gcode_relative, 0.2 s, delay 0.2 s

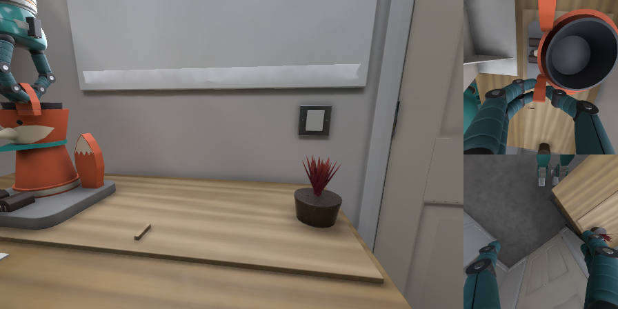R 418 -136 406, 0 0 -100, 0 100 0, 126, tips 0 -75 146, 12 74 147, -12 74 147. L 189 642 244, -6 -4 -100, 78 62 -7, 9, tips 0 13 143, 12 -13 145, -12 -13 145. Base. Head 46 13. Camera 173 66 226, 68 70 -22, 72 -70 0

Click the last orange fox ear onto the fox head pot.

T2 G91 G1 X0.1 Y0.2 Z6.1 A0.0 B0.0 C0.0 S0.0
